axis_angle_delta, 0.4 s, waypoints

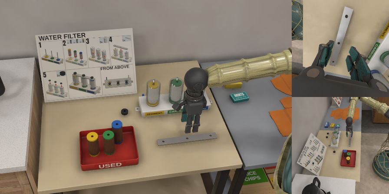R 565 -419 92, 0 -1 -100, 75 -66 0, 49. Camera 135 426 1132, 44 -57 -70, -78 -63 2

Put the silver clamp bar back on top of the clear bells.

position: -0.4 0.7 -7.2; rotation: 0.99 -0.03 0.14 0.5
